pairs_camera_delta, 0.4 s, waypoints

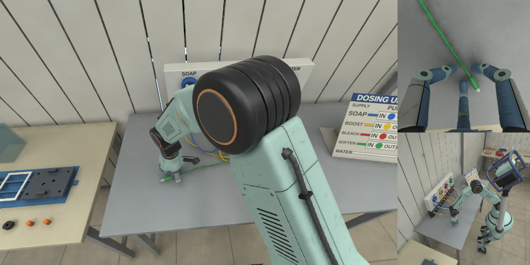R -97 166 726, 1 65 76, -62 60 -51, 31, tips 0 -23 147, 20 12 147, -20 11 146. Base. Head -6 49. Camera 676, 0 -66 -75

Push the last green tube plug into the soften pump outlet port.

position x=+0 y=+3 z=+3 rotation rx=+0.1 ry=+0.0 rz=+0.0 grip=-2 thumb thumb_x=+0 thumb_y=+3 thumb_z=+0 index index_x=-2 index_y=-1 index_z=+0 middle middle_x=+2 middle_y=-1 middle_z=+0 | base forward=+0 left=-1 turn_left=+0.0
